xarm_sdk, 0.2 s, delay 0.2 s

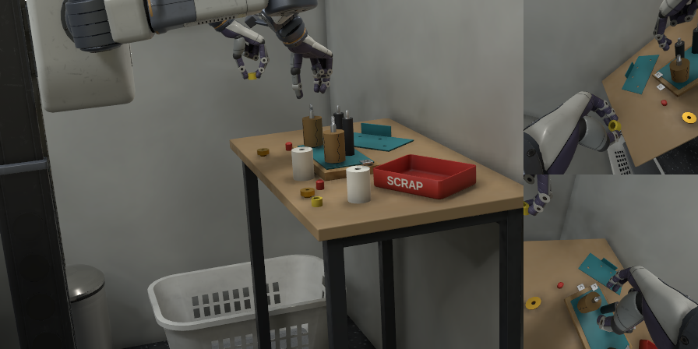R 541 92 164, 0 0 -100, 84 54 0, 55, tips 15 12 124, 24 82 126, 6 82 125, -10 40 66, -21 39 59. L 459 323 178, -1 0 -100, -100 -1 1, 14, tips 15 -31 124, 24 -61 125, 6 -60 125, -10 -43 56, -22 -41 51. Base. Camera -4 -1795 540, 21 94 -28, 97 -24 -8
right.set_servo_cartesian([541.2, 91.5, 163.5, -179.9, -0.1, 122.6])
right.set_gripper_position(486)
right.move_thumb(15.2, 11.8, 124.2)
right.move_index(24.0, 81.6, 125.7)
right.move_middle(6.4, 81.9, 125.2)
right.move_ring(-9.9, 39.9, 66.4)
right.move_little(-21.4, 38.9, 59.3)
left.set_servo_cartesian([458.8, 323.4, 178.2, 179.7, 0.2, -89.5])
left.set_gripper_position(125)
left.move_thumb(14.9, -31.1, 124.4)
left.move_index(23.9, -60.9, 125.3)
left.move_middle(6.2, -59.6, 125.2)
left.move_ring(-10.1, -43.1, 56.0)
left.move_little(-21.7, -41.3, 51.1)
base.move(0.0, 0.0, 0.0)

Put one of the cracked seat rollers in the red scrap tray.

right.set_servo_cartesian([545.0, 103.3, 100.1, -179.9, -0.1, 123.6])
right.set_gripper_position(490)
right.move_thumb(15.2, 11.9, 124.2)
right.move_index(24.1, 81.6, 125.7)
right.move_little(-20.6, 39.0, 59.5)
left.set_servo_cartesian([458.8, 322.8, 178.4, 179.7, 0.2, -89.6])
left.set_gripper_position(0)
left.move_thumb(15.9, -39.7, 122.0)
left.move_index(22.9, -55.3, 123.5)
left.move_middle(6.4, -55.2, 123.1)
left.move_ring(-10.2, -43.4, 55.8)
left.move_little(-21.0, -40.5, 51.8)
base.move(-0.1, 0.0, 0.0)
